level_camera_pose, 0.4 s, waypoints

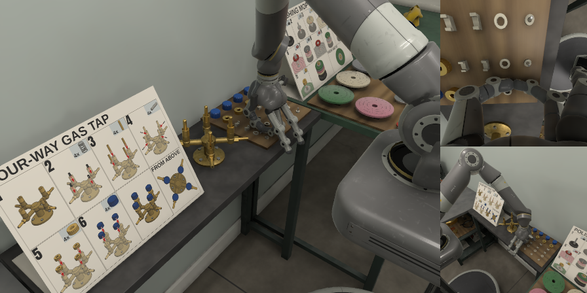R 132 714 1007, 0 100 0, 72 0 -69, 0, tips 0 -12 157, 30 115 164, 0 7 159, -30 116 164. Base. Camera 727, 0 61 79, 100 0 0
R533679502500600500572500431000t500500500i500500500m500500500r500500500 B500500500

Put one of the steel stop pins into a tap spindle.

R533677502500600500572500431000t500502499i500488508m500495498r500490506
